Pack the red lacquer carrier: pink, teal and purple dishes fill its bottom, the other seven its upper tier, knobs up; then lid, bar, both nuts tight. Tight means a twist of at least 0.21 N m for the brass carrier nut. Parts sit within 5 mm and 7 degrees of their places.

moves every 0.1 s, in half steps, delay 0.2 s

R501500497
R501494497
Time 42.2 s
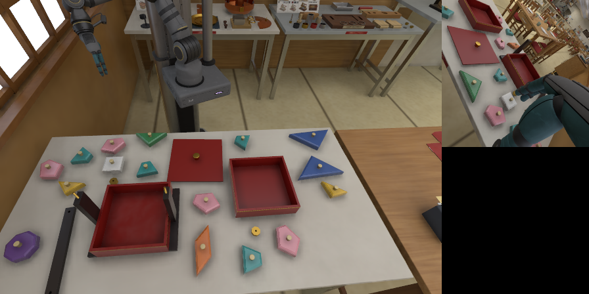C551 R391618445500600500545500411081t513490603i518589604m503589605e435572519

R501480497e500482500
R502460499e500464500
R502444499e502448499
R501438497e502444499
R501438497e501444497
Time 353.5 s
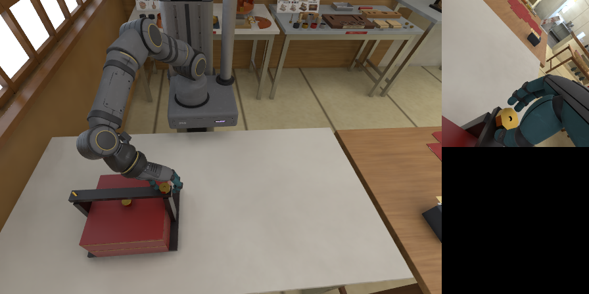C551 R468635325500600499600500505037t513514605i521564606m505564605e451569398

hold
hold
R498500501
hold
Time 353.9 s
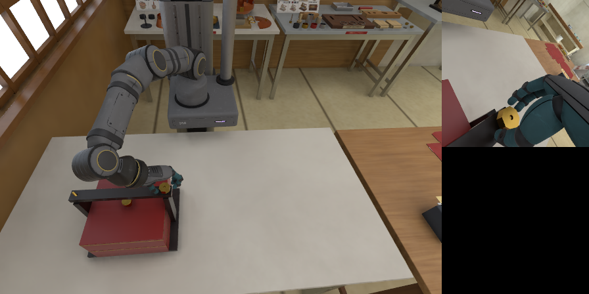C551 R467636325500600500590500544037t513514605i521564606m505564605e454582388

Rt500504500i499495500m500497500
Rt500505500i499494500m500495500
R500500500500502500500t500505500i500494500
R500500500500504500500t500505500i500494500m500495500
R500498500500506500500t500499500i500494500m500496500
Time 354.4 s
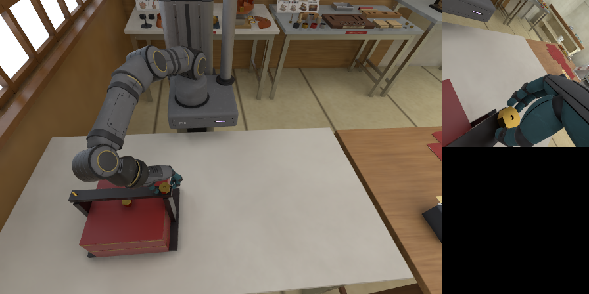C551 R467636325500600500590500544030t513518605i520559606m505561605e454583388

R500498500500506500500t500499500i500494500m500496500
R500498500500520500500i500499499m500495500
R499498498499560498500i500500499m500495500
R500500500499600498500t500503499i499496499m500500499
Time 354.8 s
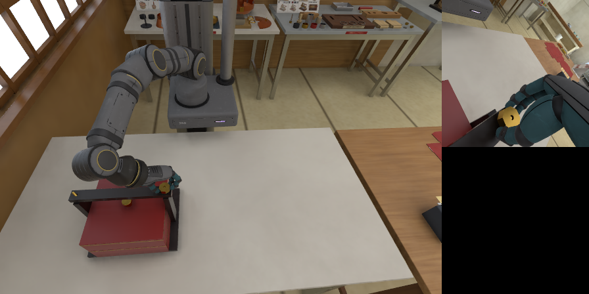C551 R467636325500600500591500541026t512517605i520554606m505556605e453581389

R500498500500630500500t501510498i499493499m500498499
R498498501500642500500t502516497i499490498m500495498
R497498499500646500500t502518496i498490497m500493497
R496500500500646500500i498491497
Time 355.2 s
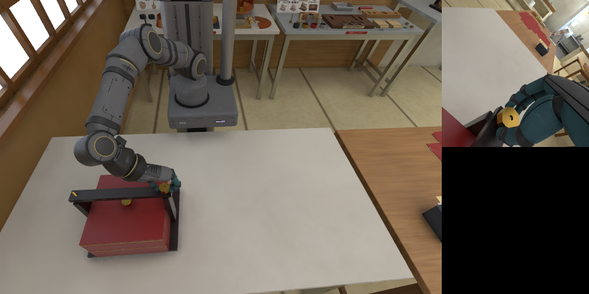C551 R468636325500600500599500488023t512518604i520553606m505555605e451566401

R496500502500646500500t503518495i498490497m499493497
R496500502498642501500
R496500502498626501500t504517496
R496500502497610499500
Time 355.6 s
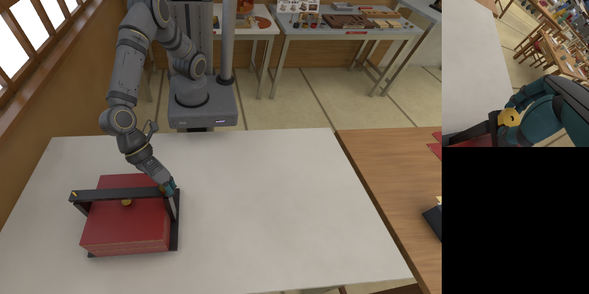C551 R468636325500600501566501425021t511519604i520552606m506554605e458556412

R499500503497598499500
R499500503497594499500
R501500502500592500500
R501500502501592502500t503515496i498488496m500490497
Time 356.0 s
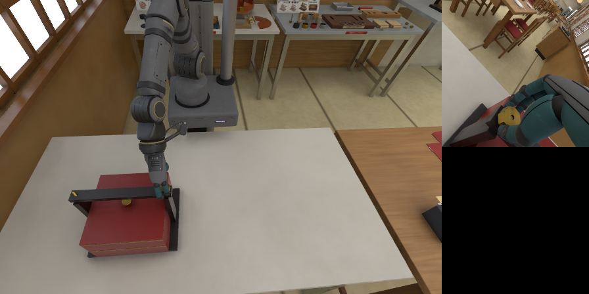C551 R467636325500600501498501400021t512521604i521554606m505556605e474550418

R499500503501606502500
R498500501500624504500
R498500501500638504500
R501500502501644506500e599574434
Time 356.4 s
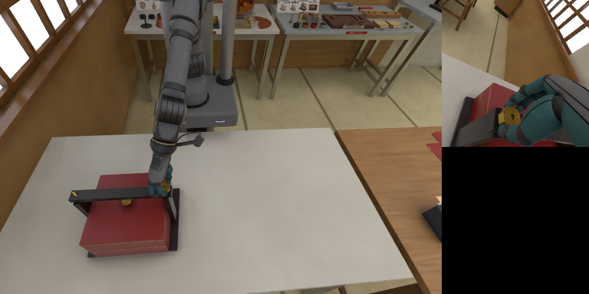C551 R467636325503600501445502416021t512521604i521554606m505556605e488552416

R501500502501646506500
R502500504502646504500
R504500503501646502500
R504500503503640501500
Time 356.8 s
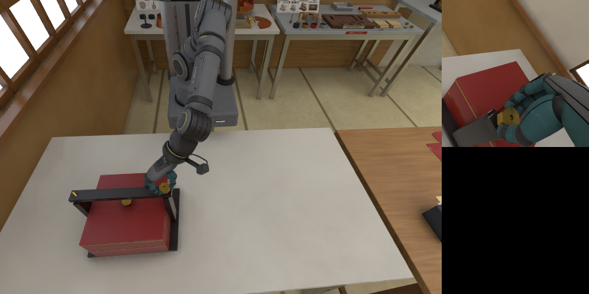C551 R467636325501600499404501472021t513520604i521553606m505554605e499561408

R504502503503602501500
hold
hold
R503500501502506499500
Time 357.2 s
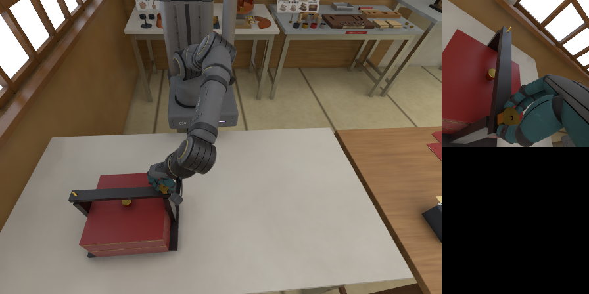C551 R467636325500600499414500552021t513520604i521553606m505555605e499579391

R503500501
hold
hold
R500500500500500500500
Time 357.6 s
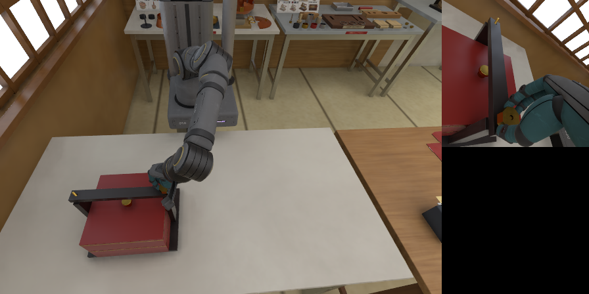C551 R467636325500600500417500556021t513520604i521553606m505554605e498580390

hold
hold
hold
R500500500500500500500
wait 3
R500500500500498500500t500512497i498492497m500494497
R503500501500496500500t500504499i499497499m500498499
R503500501500494500500t500499500i500501500m500501500
R503500501500486500500t500499500i500501500m500501500
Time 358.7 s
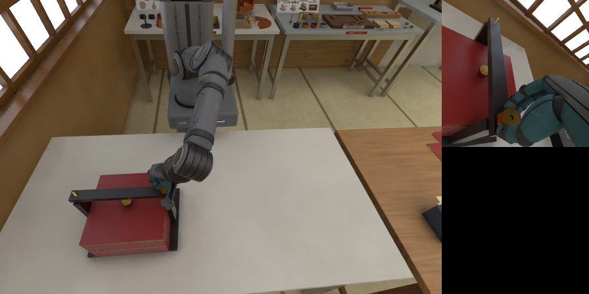C551 R467636325500600500417500556022t513520604i521553606m505555605e498580390

R502500499500450500500t500498500i500501500m500502500
R502500499500408500500t500498500i500502500m500502500
R500498500500374500500t500495500i499506500m500506500
R500498500500360500500t500495500i500510499m500508500
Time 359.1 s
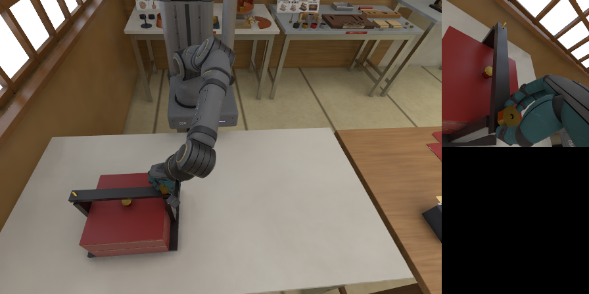C551 R467636325500600500407500536027t513518604i522556606m505558605e501575395

R500498500500354500500t499498500i499508499m500506500
R503500501500352500500i499504499m500502500
R503500501500350500500i499500500
R504502503500354500500
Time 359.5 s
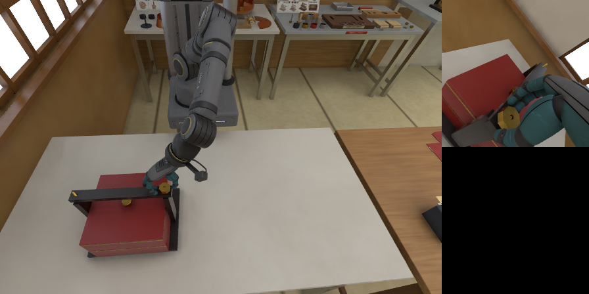C551 R467636325500600500405501468038t513514604i521565605m505564605e501562406

R501500502497370499500
R500496500496386500500
R497494499496400500500
R496494497496406502500
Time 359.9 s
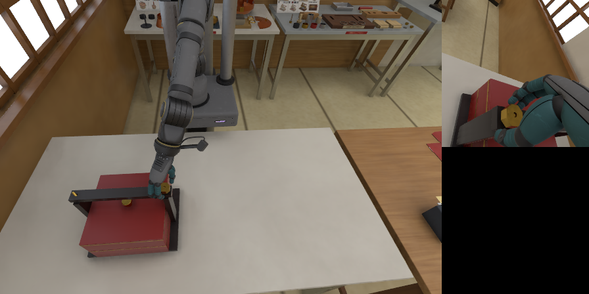C551 R468637325501600502463502407037t513514604i520564605m505563605e482551417

R495494496497406499500
R495492496497404499500
R498492496496392497500
R500492496496376497500
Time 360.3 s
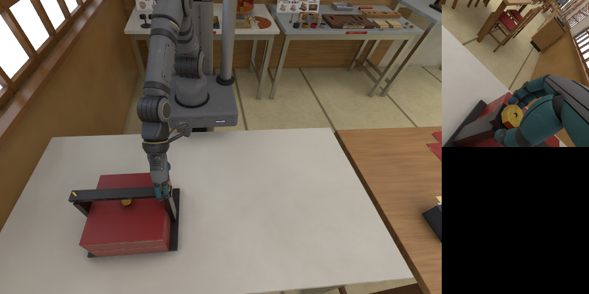C551 R467637325499600502516502401037t513514604i520564605m505564605e469551417

R500494496497364495500
R498496496498356496500
R496498500498354496500
R496498500501352497500
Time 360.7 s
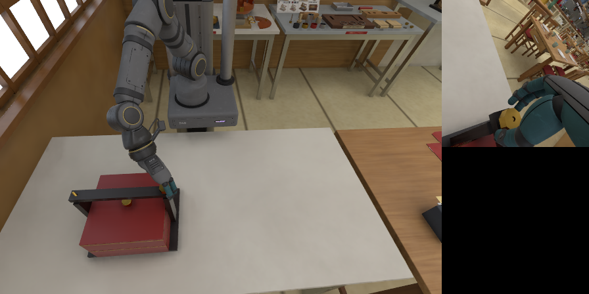C551 R468636325499600501571502429037t513514604i520564605m505564605e459555413

R494500501501354497500
R494502501502356499500
R495502503502388499500
R497502504503432501500
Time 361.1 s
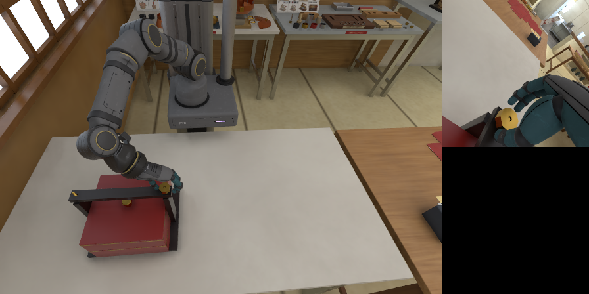C551 R468635325500600499600500506037t513514604i520564605m505564605e451570398

hold
hold
R498500501500498500500
hold
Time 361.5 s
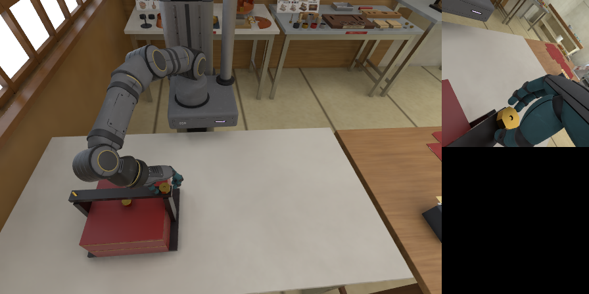C551 R468636325500600500590500544037t513514604i520564605m505564605e454582388

hold
R500498500500502500500t500504500i500496500m500496500
Rt500505500i500495500m500495500
R499498498500504500500t500505500i500495500m500495500
R497500499500504500500t500499500i500495500m500495500
R500500500500506500500t500499500i500495500m500495500
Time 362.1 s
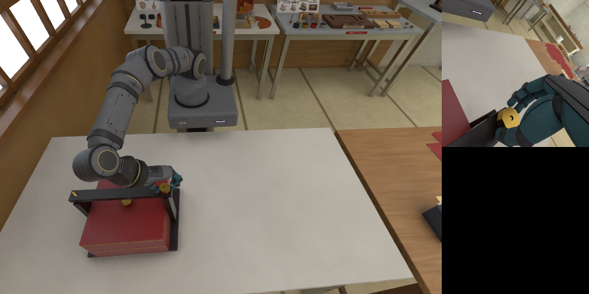C551 R467636325500600500590500543031t513517605i520560605m505560605e454582388

R500500500500514500500i500495500m500495500
R500498500500552500500i500495500m500495500
R500498500500592500500i500495500m500500499
R498498501500626500500t501505499i499498499m500498499
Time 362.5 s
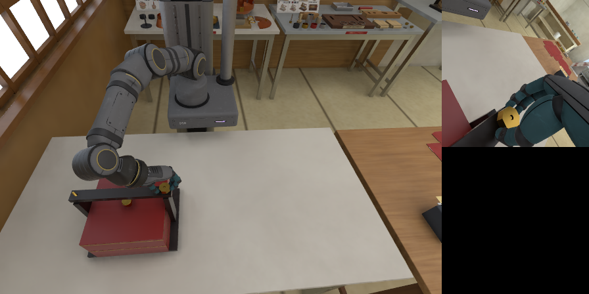C551 R468636325500600500592500538026t512516605i520555605m505555606e453582389

R497498499500640500500t501512498i499496498m500495498
R497500499500646500500t501517496i498494497m499492497
R497500499499648498500t501516496i499493498m499492497
R496498500497648499500t501516496i499493498m499491497
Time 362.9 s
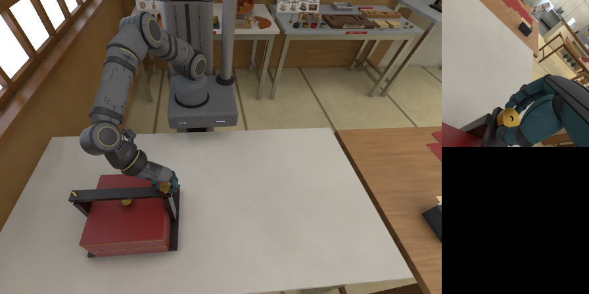C551 R468636325499600501593501462022t513519604i520553605m506554605e452563405

R496500502498644501500
R496500502500630500500
R496500502500612500500m500490496
R496500502497600499500
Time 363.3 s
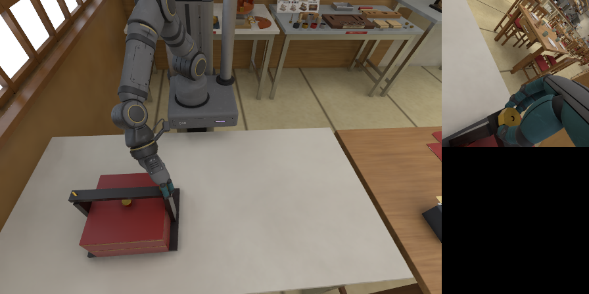C551 R468636325499600501544501410021t512520604i520553605m505555605e460554414

R499500503498594501500
R499500503498592501500
R499500503500590500500
R499500503501602502500
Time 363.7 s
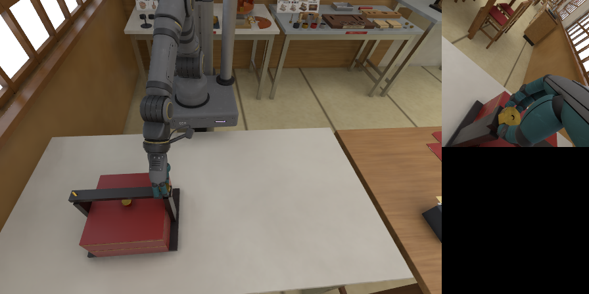C551 R467636324501600501481501402021t512521604i521554605m505556605e477550418

R499500503501620502500
R499498503500636504500t501513497i498491497m500488495
R499498503501644506500
R499498503501646506500
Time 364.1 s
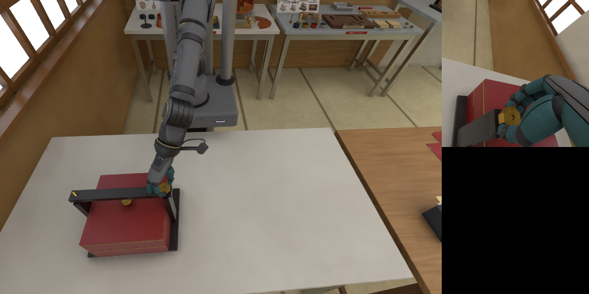C551 R467636324502600500426502433021t513521604i521554605m505555605e491554414

R502500504500646504500
R502500504501646502500
R505500504501644502500
R505500504503610501500
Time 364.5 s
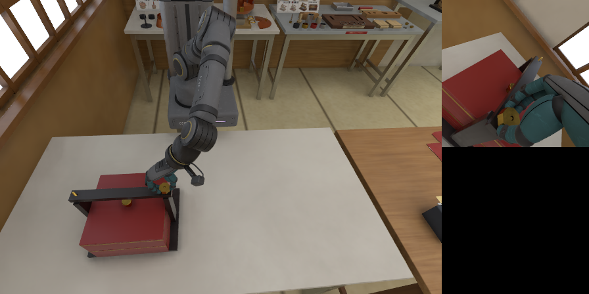C551 R466636325500600499400501510021t513520604i521553605m506555605e501568400

R505500504503566501500
R504500503
hold
hold
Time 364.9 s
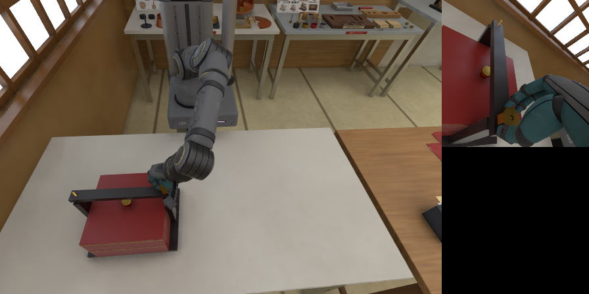C551 R467636325499600500417500556021t513520604i521553605m506554605e498579390

hold
R500498500500500500500
hold
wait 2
R500500500500500500500
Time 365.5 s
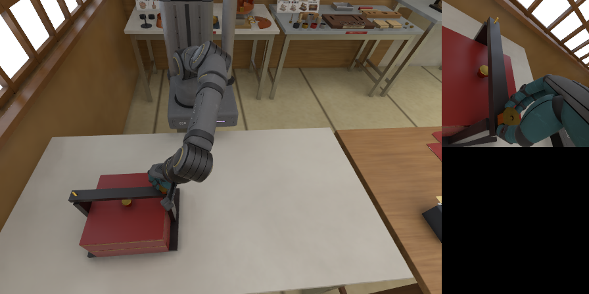C551 R467636325499600500418500558021t513520604i521553605m506555605e497580390

hold
Rt500515496i498493498m499490496
hold
Rt500512497i499494499m499491497
R501500502500496500500t500505499i500497499m500496499
R504500503500494500500t500499500i501500500m501500500
R504500503502492499500t500499500i500501500m501501500
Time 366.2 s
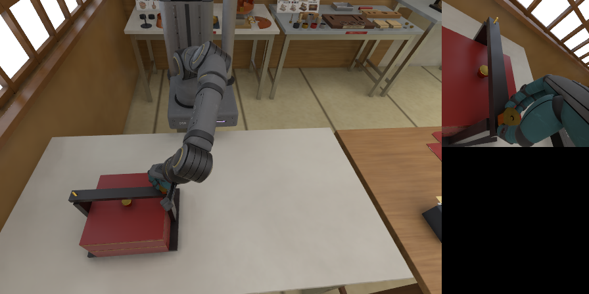C551 R466636325499600500418500558022t513520604i520553605m505555605e497580390

R503500501502490499500t500498500i500502500m500502500
R502500499500458500500t500498500i499502500m500502500
R502498499499416498500t500496500i499505500m500505500
R500498500500380500500i499508500m500507500
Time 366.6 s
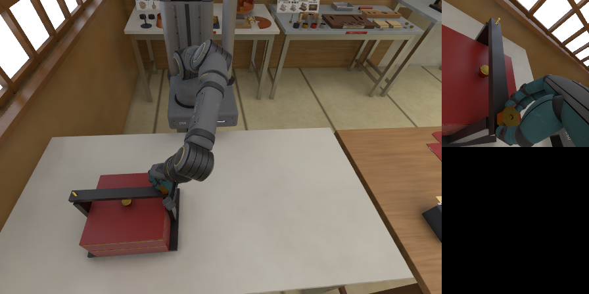C551 R467636325500600500415500553026t513518604i521556605m506557605e499578391

R500498500500360500500
R500500500501354502500
R503500501500352500500i500501500
R503500501500350500500t499500500
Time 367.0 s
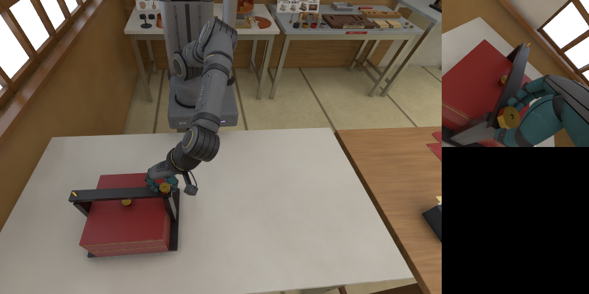C551 R467636325500600500400500503036t513515604i520563605m506563606e501567402

R504502503499352498500
R501500502497366499500
R500496500496384500500
R499496498496400502500
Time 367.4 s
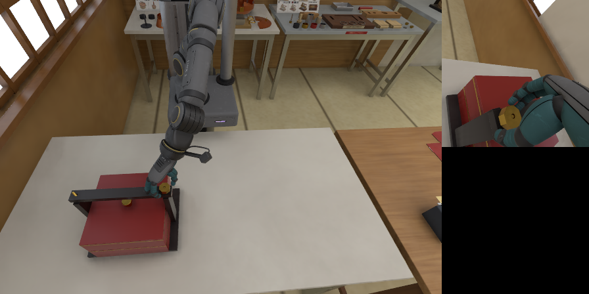C551 R467637325501600502439502421037t513514604i520564605m506564605e487552416

R496496497496406502500m500501500
R496494497498408501500
R496494497497406499500
R498494496498398496500
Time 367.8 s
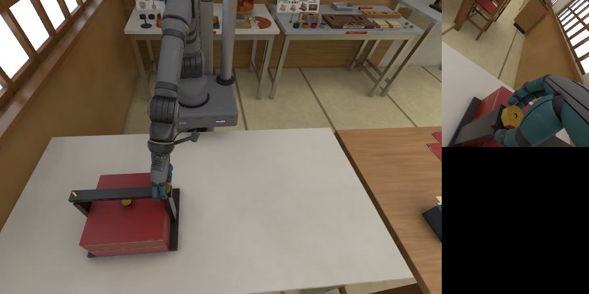C551 R468637325499600502493502400037t512514604i520564605m506564605e472550418

R500494496498382496500
R500492496497366495500
R498494496497356495500
R497496499498354496500
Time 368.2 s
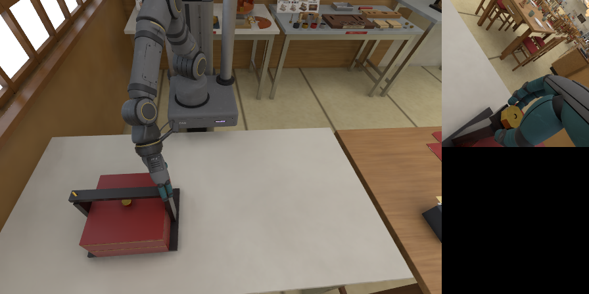C551 R468637325498600502550502413037t512514604i520564605m506564605e459555413

R496498500498354496500
R495500503499354498500
R495502503500354500500
R495502503502374499500
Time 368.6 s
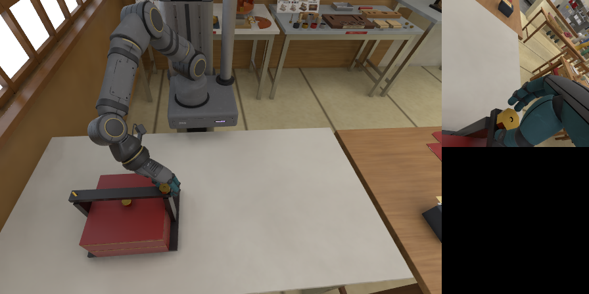C551 R468636325499600500595501468037t512514604i520564605m506564605e451564404

R496502502503418501500
hold
hold
hold
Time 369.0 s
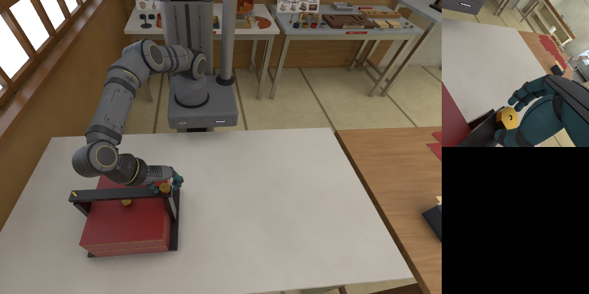C551 R468636325500600500592500538037t512514604i520564605m506564605e452581389

hold
Rt500502500i500498500m500498500
R500500500500502500500t500505500i500495500m500495500
R500500500500504500500i500495500
Rt500504500i500495500m500495500
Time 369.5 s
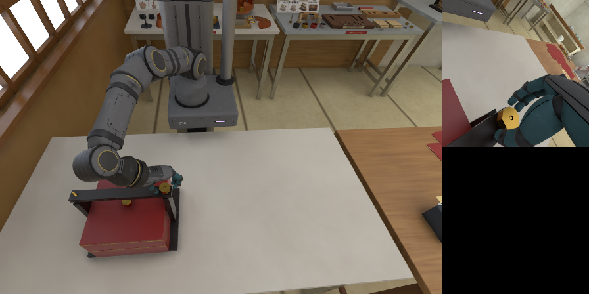C551 R467636325500600500590500544035t512515604i520563605m506563605e453583388

R500500500500506500500t500499500i500495500m500495500
R500500500500514500500i500495500m500495500
R500498500499548498500i500495500m500495500
R500498500499588498500i500495500m500495500
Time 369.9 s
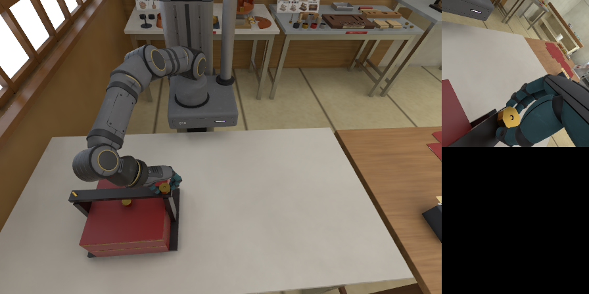C551 R467636325500600500591500541027t512517604i520556605m506557605e453582389

R498498501500618500500t501501500i500499500m500499500
R497498499500632500500t501510498i499496498m499496498
R497498499500636500500t502519496i498492497m499492496
R496500500499638498500t502525493i498488496m499489495
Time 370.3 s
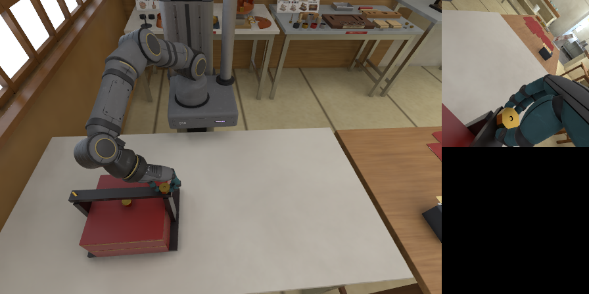C551 R468636325500600500600500504025t512516604i521553606m506554606e449572396

R496498500499638498500
R496498500499630498500t502524493i498488496m500488495
R496498500498594501500m500487495
R496498502498552501500
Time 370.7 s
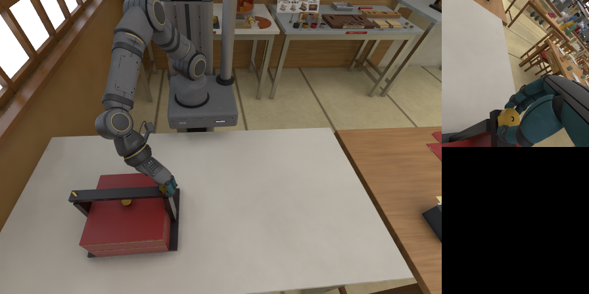C551 R468636325500600500574500433021t512520604i520552605m505554605e454558411

Rm499486494
R496498502500506500500
hold
hold
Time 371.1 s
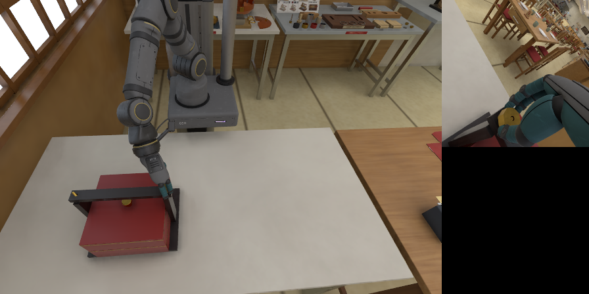C551 R468636325500600500541500409021t512521604i520552605m506555606e462552416

R498500501500524500500
R496500502500548500500
R496500502500568500500
R496500502500574500500
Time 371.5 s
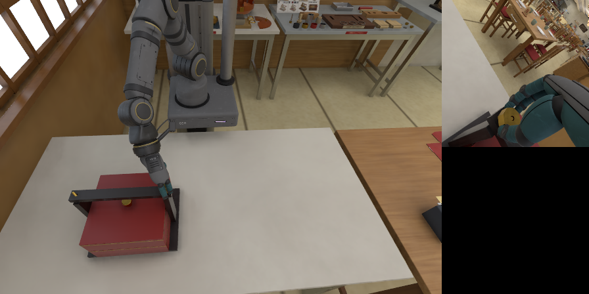C551 R468636325500600500534500406021t512521604i520553605m506555606e464552417

R499500503500576500500
R499500503500578500500
R499500503500578500500
R497500504501578502500
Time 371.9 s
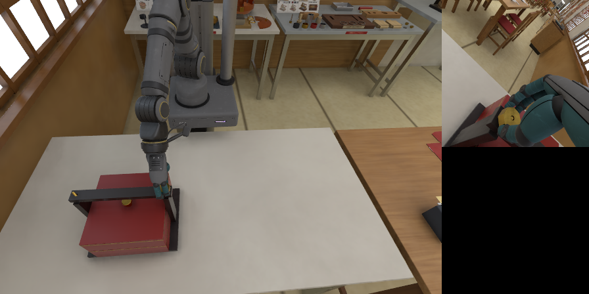C551 R467636324500600500493500400020t512521604i521553605m506555606e475550418

R497500504501580502500t505521493i497487495m499484493
R497500504502578504500
R497498504502564504500
R497498504502548504500
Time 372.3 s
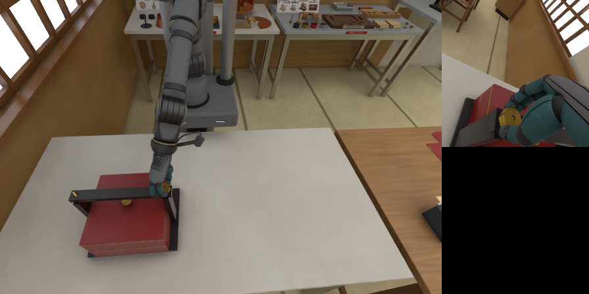C551 R467636324502600500451500413020t510522604i520553605m506556606e486551417

R498500505501536502500
R498500505501530502500t508521493
R498500505501528502500
R498500505502530504500
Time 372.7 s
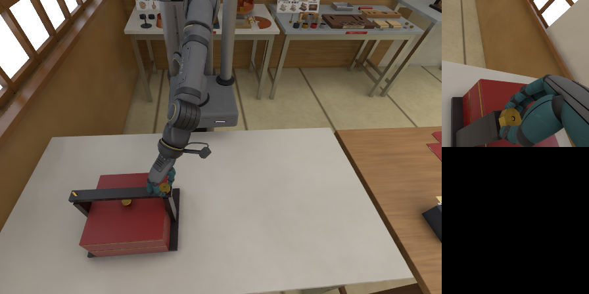C551 R467636324501600499431500428021t509521604i520553605m506556606e490553415

R498500505504544503500
R498500505503556501500
R499500507503548501500
Rt511522493
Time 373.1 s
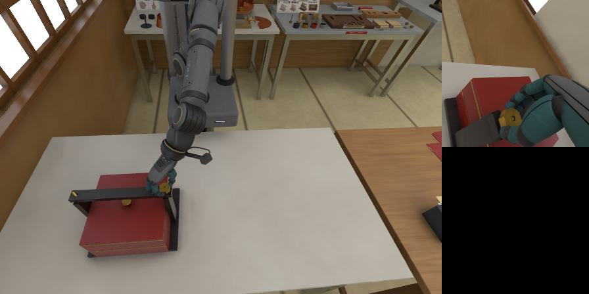C551 R467636324500600499417500444021t509521604i520552605m506556606e495556412

hold
hold
Rt513522493i497488496m498482492
hold
